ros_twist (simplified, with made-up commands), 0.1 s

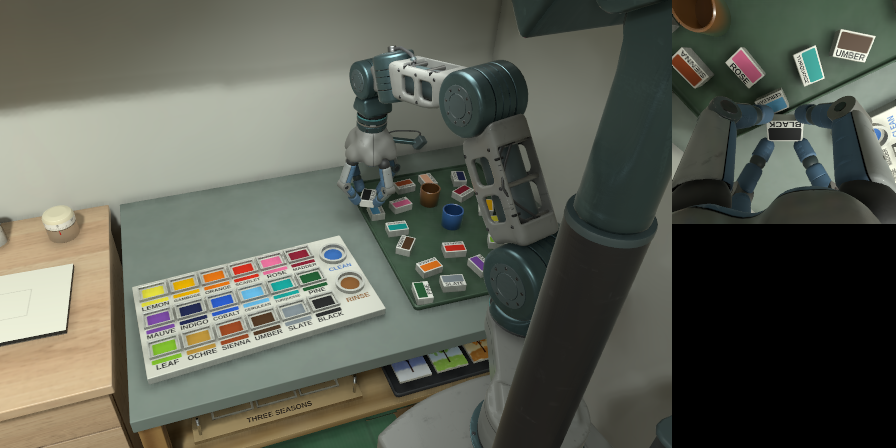R 643 -33 75, 1 0 -100, -17 98 0, 43, tips 0 -30 157, 31 0 156, 0 31 157, -31 0 157. Base. Camera -250 427 774, 72 -31 -62, -39 -92 0

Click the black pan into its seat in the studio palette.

twist: {linear: {x: -0.203, y: 0.190, z: 0.000}, angular: {x: -0.01, y: 0.02, z: -0.91}}
gripper: {position: 0.028}
thumb: {thumb_x: 0.000, thumb_y: 0.000, thumb_z: 0.000}
index: {index_x: 0.000, index_y: 0.000, index_z: 0.000}
middle: {middle_x: 0.000, middle_y: 0.000, middle_z: 0.000}
ring: {ring_x: 0.000, ring_y: 0.000, ring_z: 0.000}
cmd_vel: {linear: {x: 0.000, y: 0.000}, angular: {z: 0.00}}
